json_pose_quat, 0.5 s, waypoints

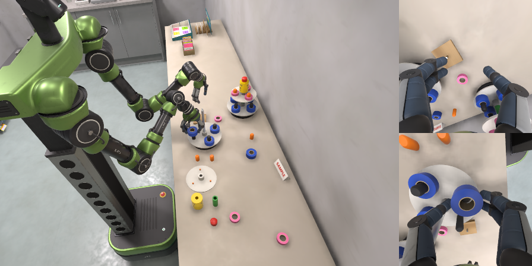R 448 94 109, -3 1 -100, -97 25 3, 48, tips 0 -32 145, 12 34 147, -12 33 147. L 528 342 132, 0 0 -100, 68 73 0, 67, tips 0 42 145, 12 -41 146, -12 -41 146. Base. Camera 439 -803 1044, 3 68 -73, 99 -13 -7
{"right": {"position": [0.448, 0.094, 0.109], "rotation": [0.006, 0.614, -0.789, -0.014], "gripper": 0.048, "thumb": [0.000, -0.032, 0.145], "index": [0.012, 0.034, 0.147], "middle": [-0.012, 0.033, 0.147]}, "left": {"position": [0.528, 0.342, 0.132], "rotation": [0.001, -0.366, -0.931, 0.000], "gripper": 0.067, "thumb": [0.000, 0.042, 0.145], "index": [0.012, -0.041, 0.146], "middle": [-0.012, -0.041, 0.146]}, "base": [0.000, 0.000, 0.000]}

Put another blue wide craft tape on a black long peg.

{"right": {"position": [0.448, 0.094, 0.063], "rotation": [0.005, 0.614, -0.789, -0.014], "gripper": 0.033, "thumb": [0.000, -0.021, 0.143], "index": [0.012, 0.025, 0.145], "middle": [-0.012, 0.024, 0.145]}, "left": {"thumb": [0.000, 0.043, 0.145]}}
